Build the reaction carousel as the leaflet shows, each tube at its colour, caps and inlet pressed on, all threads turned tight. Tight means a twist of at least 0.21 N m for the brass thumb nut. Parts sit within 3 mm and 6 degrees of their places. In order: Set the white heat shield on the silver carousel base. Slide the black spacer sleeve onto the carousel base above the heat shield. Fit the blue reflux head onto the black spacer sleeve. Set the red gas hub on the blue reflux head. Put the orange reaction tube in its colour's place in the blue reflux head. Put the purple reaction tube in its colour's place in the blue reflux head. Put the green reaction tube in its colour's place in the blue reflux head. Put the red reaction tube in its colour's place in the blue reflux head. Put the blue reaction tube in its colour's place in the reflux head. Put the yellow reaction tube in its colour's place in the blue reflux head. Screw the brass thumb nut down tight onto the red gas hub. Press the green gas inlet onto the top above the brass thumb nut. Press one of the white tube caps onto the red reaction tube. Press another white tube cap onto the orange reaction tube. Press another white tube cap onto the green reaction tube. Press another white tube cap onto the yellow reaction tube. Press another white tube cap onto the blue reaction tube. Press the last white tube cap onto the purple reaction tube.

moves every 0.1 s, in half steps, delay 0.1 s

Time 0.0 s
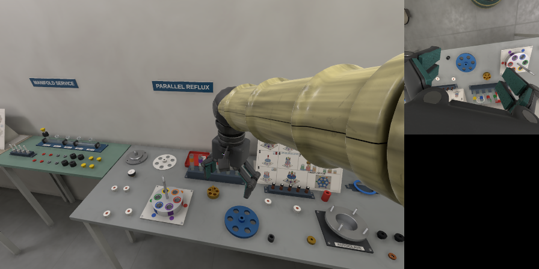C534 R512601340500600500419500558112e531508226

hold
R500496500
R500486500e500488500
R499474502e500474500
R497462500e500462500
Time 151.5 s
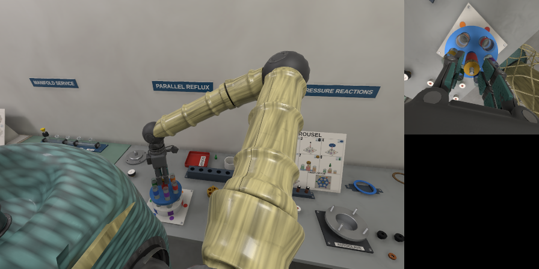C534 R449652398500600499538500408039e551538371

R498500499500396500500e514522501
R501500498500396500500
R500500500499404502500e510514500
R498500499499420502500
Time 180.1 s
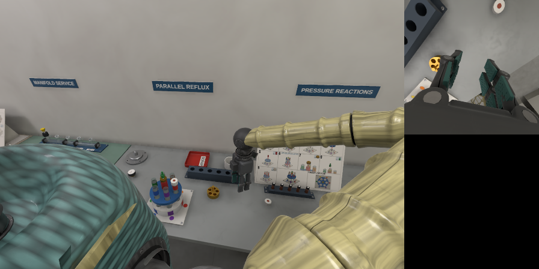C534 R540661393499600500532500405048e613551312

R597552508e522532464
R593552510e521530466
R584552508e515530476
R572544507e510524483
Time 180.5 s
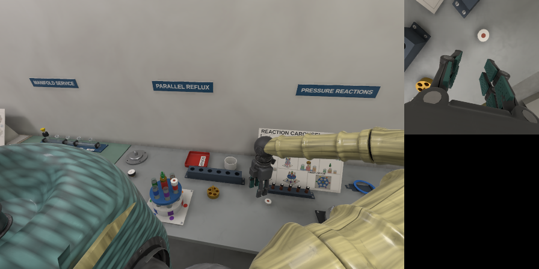C534 R561672395499600500532500405048e618557306

R554534505e508516486
R532524504e504516495
R515510504e502506497
hold
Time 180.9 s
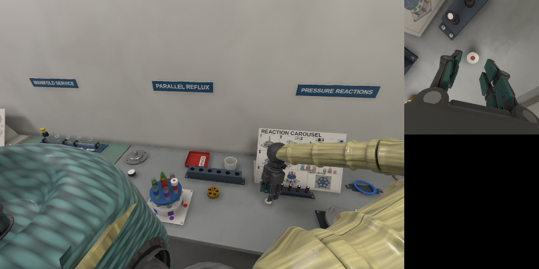C534 R571679396500600500532500405048e619561304

hold
hold
R498500499
hold
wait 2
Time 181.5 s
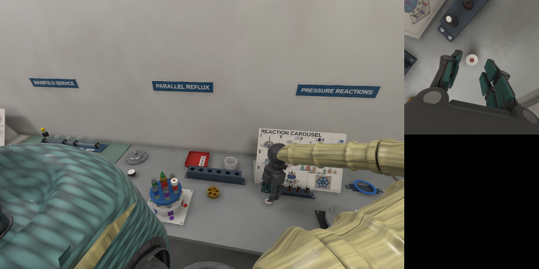C534 R571679396500600500531500405048e619560304

hold
R497522498
R497542498
R498548499
R499540502
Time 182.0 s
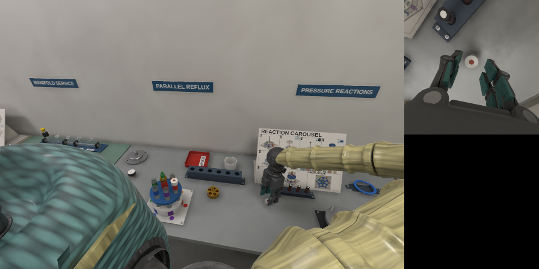C534 R571686396500600500531500405048e618563307

R497536498e498522509
R498530499
R500520500
R500506500
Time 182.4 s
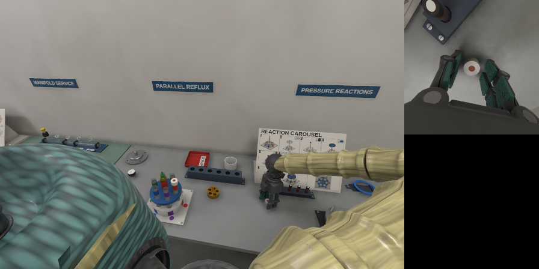C534 R571693395500600500531500405048e617567309

hold
R498498499500500500467
hold
hold
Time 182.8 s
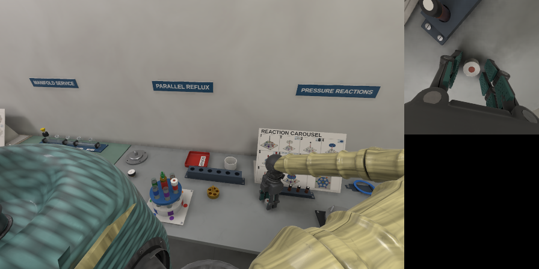C534 R571693395500600500531500405034e617567309

hold
R500498500
hold
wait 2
R494478498
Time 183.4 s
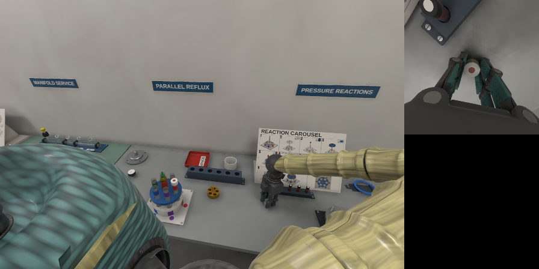C534 R571693395500600500531500405027e617566309

R484454495
R461436488e504470485
R438430483500500500500e501468488
R423428482e494466505
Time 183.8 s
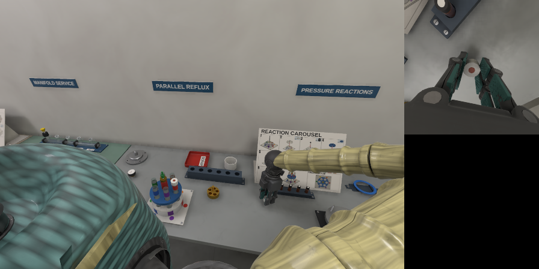C534 R565683393500600500531500405027e618561306

R415432486e489466514
R410436490e484466525
R409442492e482472531
R408440496e476466539
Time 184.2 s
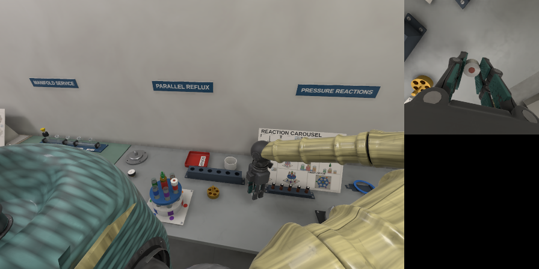C534 R547669391500600500532500405027e615553310

R407446498e471466546
R404448501e464468551
R404448505e462468554
R404454508e458474559
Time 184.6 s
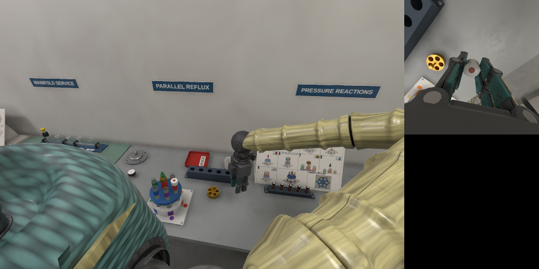C534 R527657390500600500532500405027e608546321

R402456511e453472562
R400460513e445472566
R401462516e441472566
R400464520e438476566
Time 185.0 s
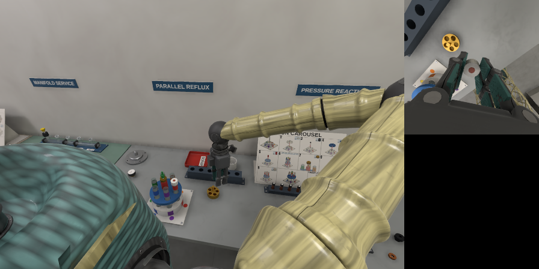C534 R506648393500600500532500405027e596540336

R399470522e432480567
R398476526e428484569
R398480529e424490568
R397484530e421494566
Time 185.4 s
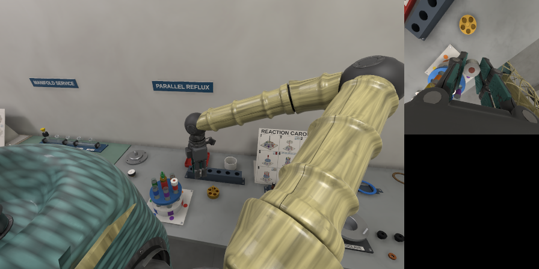C534 R487642397500600500532500405027e584536347

R399490532e420498563
R410498530e425504556
R422506527e435508546
R444510521e449510534
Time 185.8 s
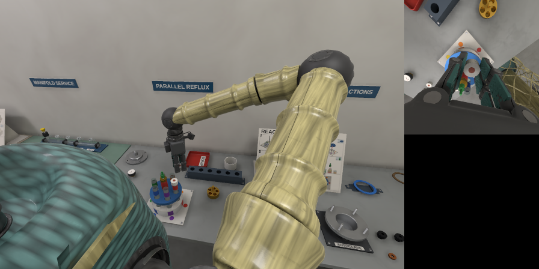C534 R464640405500600499532499405027e564536363

R464508515e469508522
R482504507e484504511
Re495502504
hold
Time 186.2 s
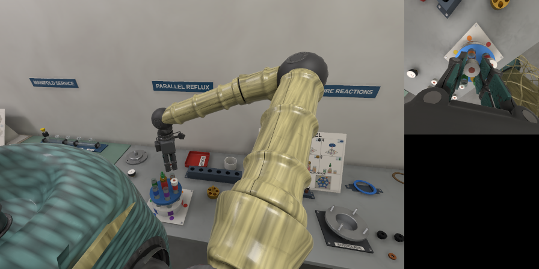C534 R457642408500600500531500405027e559537366

hold
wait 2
R500498500
hold
hold
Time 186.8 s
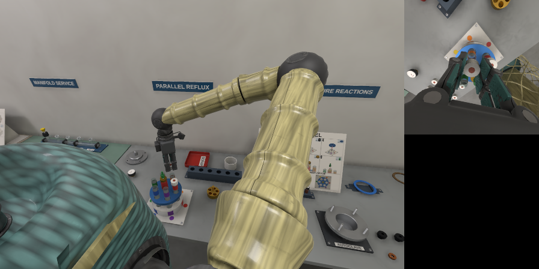C534 R457642407500600500532500405027e560537366

hold
R500516500
R498534499e493520510
R498544499e494526511
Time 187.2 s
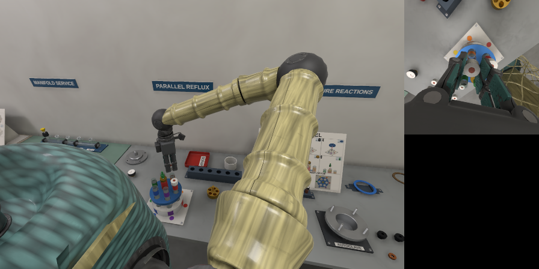C534 R457645407500600500532500405027e559539367

R498542499e494524511
R501534498e497520508
R501526498501500498500e495514506
R500524500e495514506
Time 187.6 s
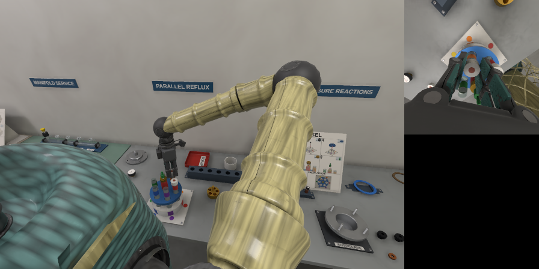C534 R457653407500600500532500405027e558543369

R498524499
R498524499
R500530500
R500532500
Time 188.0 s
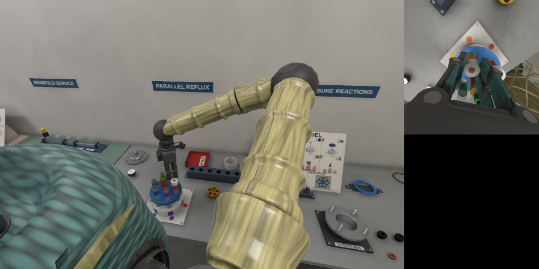C534 R457654407500600500532500405027e557544370

R500530500
R500518500
R500504500
R500494500e504500498
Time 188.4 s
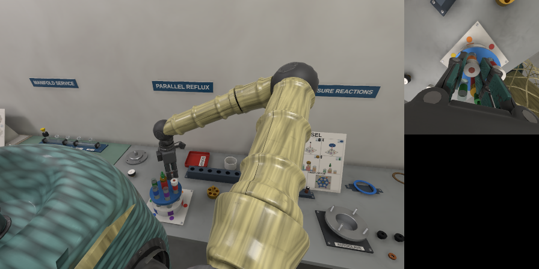C534 R457654407500600500532500405027e557543369

R500484500
R500484497
hold
R500498500
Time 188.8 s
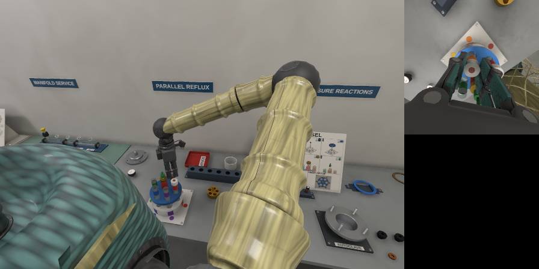C534 R457652407500600500532500405027e558543369

hold
hold
hold
R498504499
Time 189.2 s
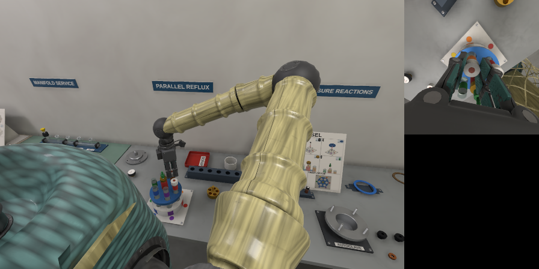C534 R457652407500600500532500405027e558542369

R499510502
R499512502
R500512500500500500510
hold
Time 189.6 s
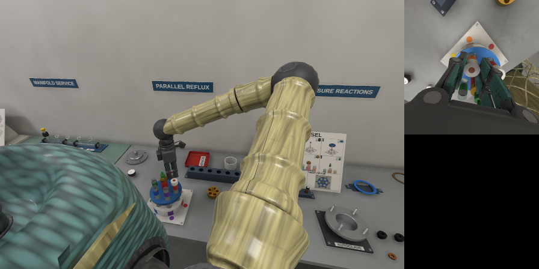C534 R457654408500600500532500405028e557544369

hold
R498500499
R498496499
R500476500e510492493
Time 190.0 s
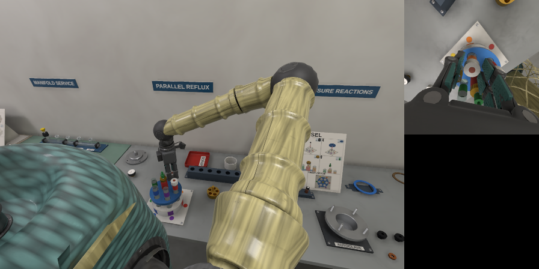C534 R457654407500600500532500405038e557543369

R500452497
R498430479
R494416458500502500500e515446474
R485420436e512450474
